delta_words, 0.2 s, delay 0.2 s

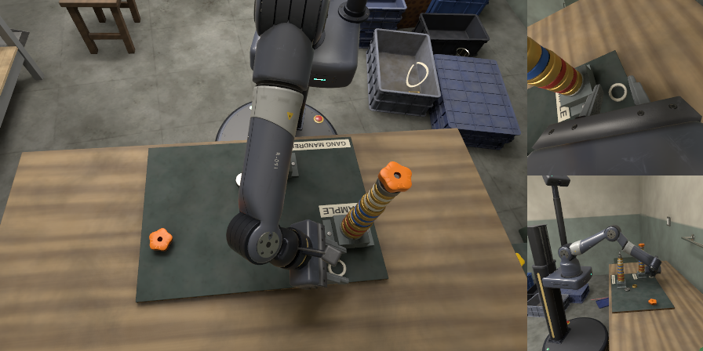R 175 630 143, 76 65 -4, -5 -1 -100, 48. Base. Camera 674, 4 88 47, 100 -4 0

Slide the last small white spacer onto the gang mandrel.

R left 1 down 15 tipaway 0 B500500500
